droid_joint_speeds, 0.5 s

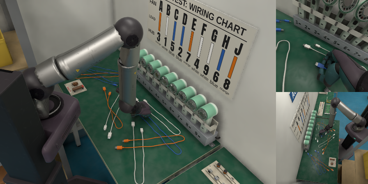R joints 59 66 5 114 -34 -38 20, 380 -279 -4, 18 21 -96, 77 -64 0, 4, tips 18 32 106, 18 59 108, 6 44 72, -10 40 64, -21 39 58. Torso joints 780. Base. Camera -459 -472 901, 73 17 -66, 24 -97 1

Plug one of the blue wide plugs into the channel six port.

[0.00, 0.00, 0.00, 0.00, 0.00, 0.00, 0.00, 1.00, -0.002, -0.013, 0.007, -0.003, 0.011, 0.007, 0.000, 0.000, -0.012, 0.000, 0.000, -0.010, 0.000, 0.002, -0.007, 0.000, 0.000, 0.000, 0.000]
